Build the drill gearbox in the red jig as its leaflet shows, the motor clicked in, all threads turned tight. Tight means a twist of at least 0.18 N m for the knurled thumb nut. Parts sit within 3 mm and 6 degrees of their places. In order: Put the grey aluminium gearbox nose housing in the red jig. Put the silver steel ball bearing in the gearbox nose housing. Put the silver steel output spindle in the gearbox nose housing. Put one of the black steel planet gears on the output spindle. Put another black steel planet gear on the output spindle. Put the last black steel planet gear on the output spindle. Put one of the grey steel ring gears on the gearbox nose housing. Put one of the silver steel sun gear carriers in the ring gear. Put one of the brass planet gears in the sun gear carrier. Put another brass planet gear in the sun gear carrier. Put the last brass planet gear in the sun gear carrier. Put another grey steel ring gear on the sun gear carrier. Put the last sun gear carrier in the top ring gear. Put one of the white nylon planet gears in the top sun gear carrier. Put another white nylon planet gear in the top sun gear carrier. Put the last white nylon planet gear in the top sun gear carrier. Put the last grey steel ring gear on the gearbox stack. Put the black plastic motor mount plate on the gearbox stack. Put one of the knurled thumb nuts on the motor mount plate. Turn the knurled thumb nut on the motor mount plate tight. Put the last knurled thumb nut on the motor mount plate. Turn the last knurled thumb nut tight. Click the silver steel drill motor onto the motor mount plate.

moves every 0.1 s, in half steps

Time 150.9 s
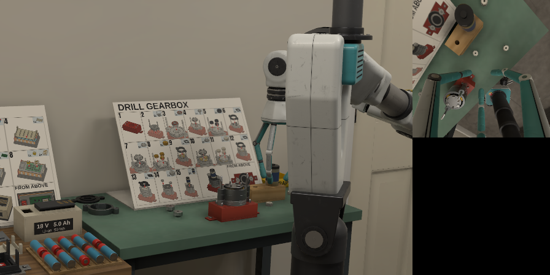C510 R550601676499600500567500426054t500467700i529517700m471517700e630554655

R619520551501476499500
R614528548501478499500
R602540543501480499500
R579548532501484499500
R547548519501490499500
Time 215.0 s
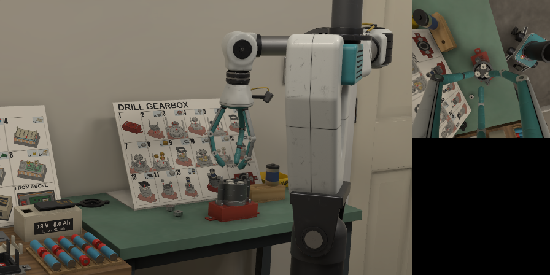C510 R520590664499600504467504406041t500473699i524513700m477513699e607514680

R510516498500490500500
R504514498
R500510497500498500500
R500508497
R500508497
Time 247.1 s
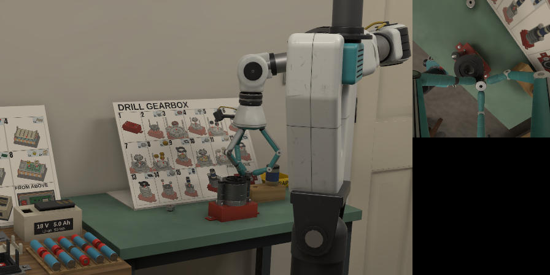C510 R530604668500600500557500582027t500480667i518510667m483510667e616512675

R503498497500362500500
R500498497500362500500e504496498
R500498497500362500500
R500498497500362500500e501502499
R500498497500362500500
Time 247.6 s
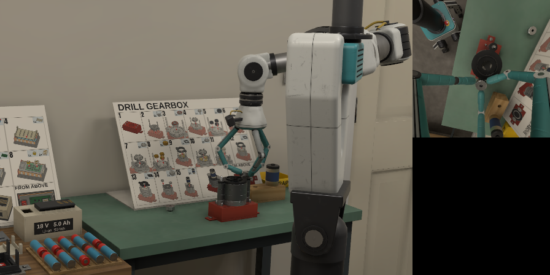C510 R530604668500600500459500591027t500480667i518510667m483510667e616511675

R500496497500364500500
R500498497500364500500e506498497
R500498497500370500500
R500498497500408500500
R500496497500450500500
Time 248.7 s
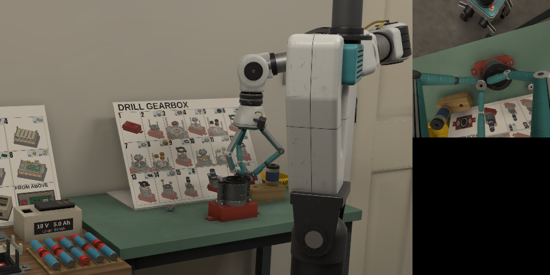C510 R530604668500600500404500527025t500481667i517509667m483510667e616511675

R500498497500620500500t500501500i499500500m501499500
R500498497500628500500t500501499i499499499m501499499
R500498497500630500500t500505498i495497498m505497498e506504497
R500498497500630500500t500508497i491495496m508495496
R500498497500630500500t500508496i490495495m509495495
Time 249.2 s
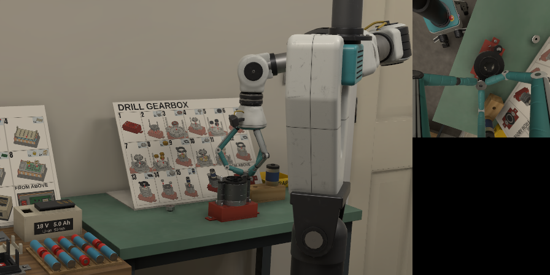C510 R530604668500600500464500593019t500484666i514507667m487508666e616511675

R500496497500630500500e501502499
R500496497500632500500
R500496497500632500500m508494496
R500496497500632500500e506502497
R500496497500630500500
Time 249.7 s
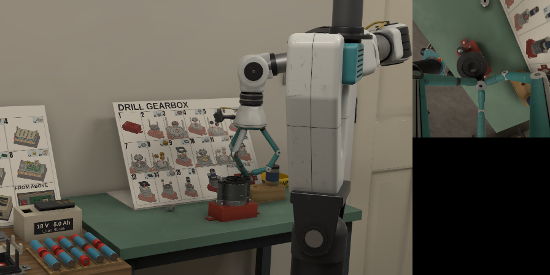C510 R530604668500600500557500582018t500484666i514508667m487508667e616511675

R500496497500630500500
R500496497500630500500e503504497
R500496497501632499500
R500496497501632499500
R500496497500632500500e503502497
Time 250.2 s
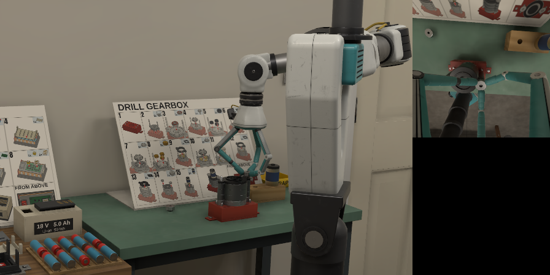C510 R530604668500600500600500499018t500484666i513508667m487508667e616512675

R500496497501630501500
R500496497501630501500
R499496499500630500500e501504499
R499496499500632500500t500506497i492496496m508494495
R499496499500632500500
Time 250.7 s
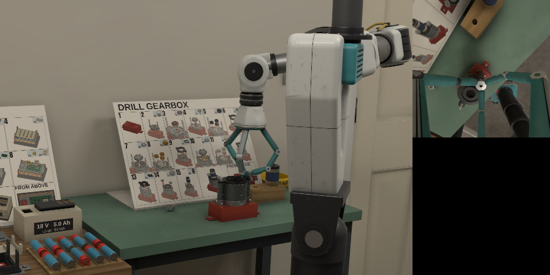C510 R530604668500600500556500417018t500485666i514508667m487508667e617512675

R500496497500632500500e506502497
R500496497500630500500
R500496497500630500500
R500496497500632500500e504502498
R500496497500632500500
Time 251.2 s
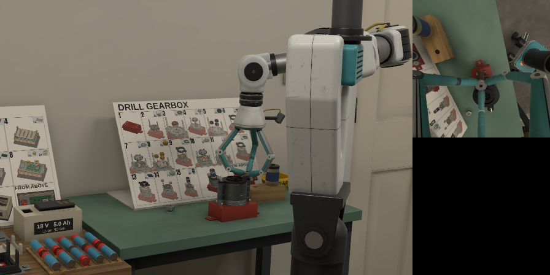C510 R530604668500600500463500407018t500484666i514508667m487508667e617512675

R501496499500632500500
R501496499500630500500e506506497
R501496499500624500500
R503496497500588500500
hold
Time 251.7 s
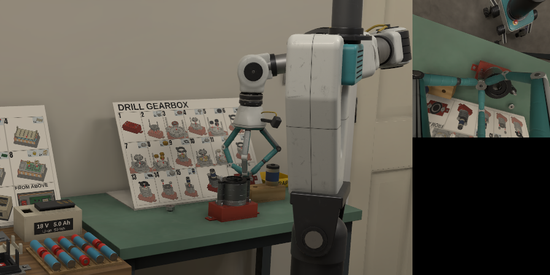C510 R530604669500600500404500472018t500485666i514508667m487508667e617513675

R501496496500516500500
Rt500505498m507493495
hold
Rt500503499i495498497m505495496
R503496497500492500500t500502499i498499498m503498498
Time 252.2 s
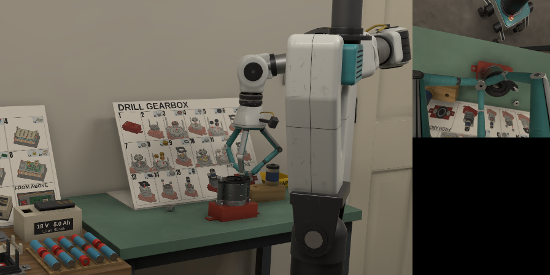C510 R530604668500600500402500479019t500484667i513508667m486508667e617513675

R503496497500480500500t500500499i500500501m501500500
R501498499500450500500t500499499i501500500m500501500
R500498497500414500500t500498500i501500500m499501500
R500498497500384500500t500498500i502500499m498501499e501500499
R500498497500370500500t500498500i502501500m498501500
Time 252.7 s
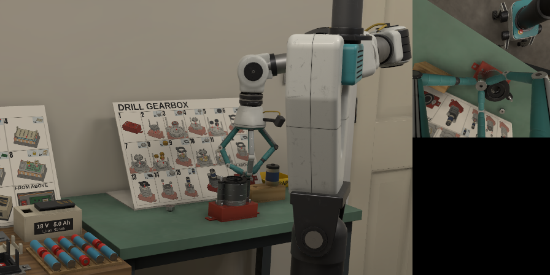C510 R530604668500600500420500439023t500482666i515509667m485509667e616513675

R500498497500364500500
R500498497500362500500m499501500e508498497
R500498497500362500500t500499501i501500500m499501500
R500496497500362500500
R501496499500364500500e508498497
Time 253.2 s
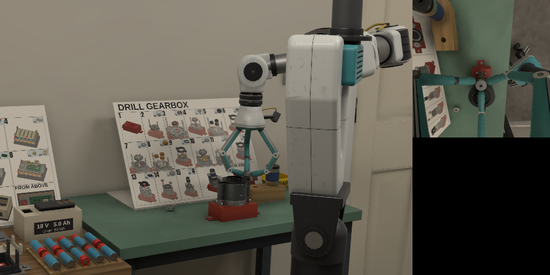C510 R530604668500600500510500400027t500480667i517510667m483510667e616512675

R500498497500364500500
R501498499501362501500
R500498497501362501500e503498497
R500498497500362500500
R501498496500362500500
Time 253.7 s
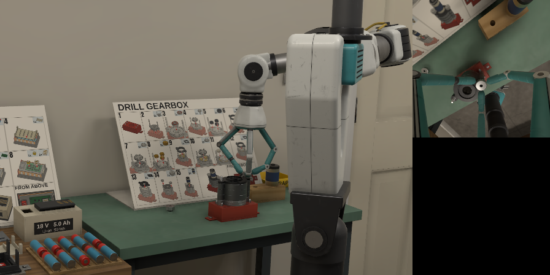C510 R530604668500600500590500456027t500480667i517510667m483510667e616512675

R500498497500362500500e501500499
R500498497500362500500
R500496497500364500500
R501498499500364500500e506500497
R500498497500362500500
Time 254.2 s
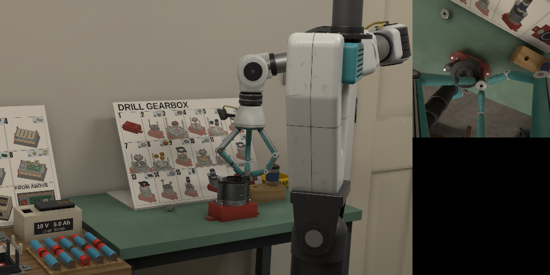C510 R530604668500600500584500554027t500480667i517510667m483510667e616511675

R501498496500362500500
R500496497500362500500e508498497
R500498497500362500500
R500498497500362500500
R500498497500362500500e504496498
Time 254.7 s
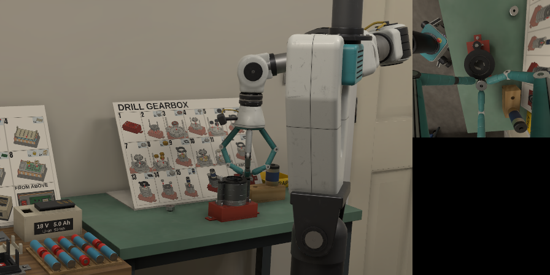C510 R530604668500600500498500600027t500480667i517510667m483510667e616511675

R500496497500364500500
R501498499500364500500e506502497
R501498499500362500500
R500498497500362500500
R500496497500386500500
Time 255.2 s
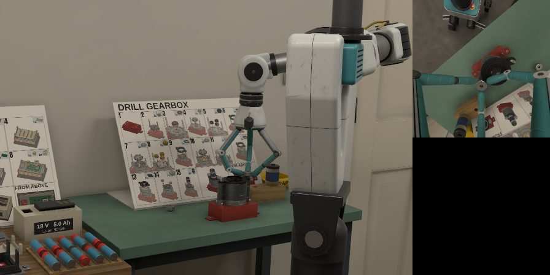C510 R530604668500600500413500550027t500480667i517510667m483510667e616511675

R500496497500430500500
hold
hold
hold
hold
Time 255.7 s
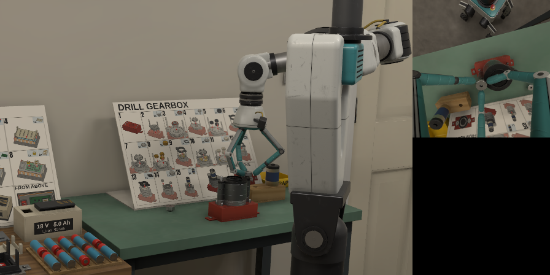C510 R530604668500600500402500521027t500480667i517510667m483510667e616510675

R500498497500544500500t500502500i498499500m502499500e508506497
R500498497500588500500t500505500i496498500m504497500
R500498497500618500500t500501500i499500500m501499500
R501498496500628500500t500503498i496498498m504498498e506502497
R501498496500630500500t500505496i493496496m506496496
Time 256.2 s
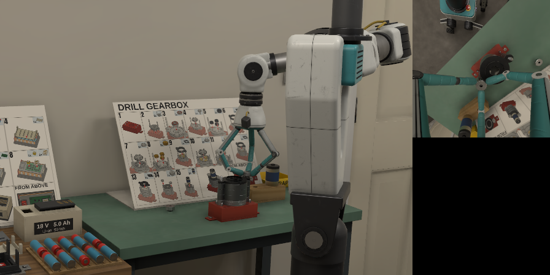C510 R530604668500600500431500572022t500483667i515509667m485509667e616511675

R501498496500630500500t500507496i491495495m509494495
R500498497500630500500e504502498
R500498497500632500500t500506498i491495496
R500496497500632500500
R500496497500632500500e506502497
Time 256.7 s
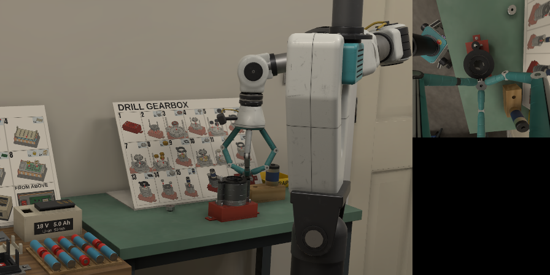C510 R530604668500600500521500598018t500485666i514507666m486508666e616511675

R500496497500630500500i491496496
R500498497500630500500
R500498497500632500500e506504497
R500498497501632499500
R500498497501632499500
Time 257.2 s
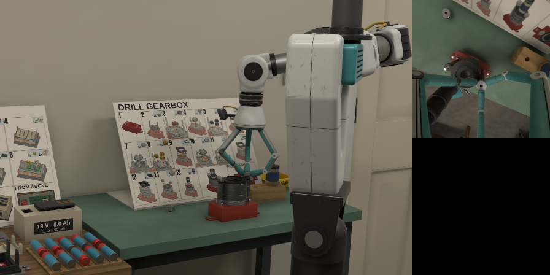C510 R530604668500600500593500538018t500485666i514508666m486508666e616512675

R500496497500630500500
R501496499500630500500e510502495
R503496497500632500500
R501498496500632500500
R501498496501632499500e507502498
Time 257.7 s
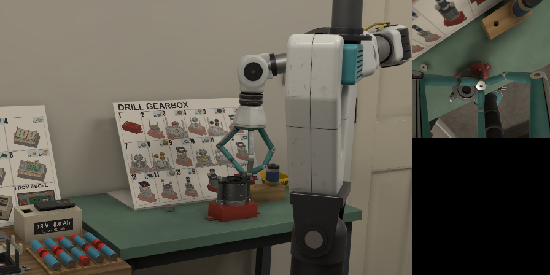C510 R530604668500600500583500445018t500485666i513508666m486508666e616512675

R501496496500630500500m509497496
R500496497500630500500
R500496497500632500500e501502499
R500498497501632499500
R501498496500632500500
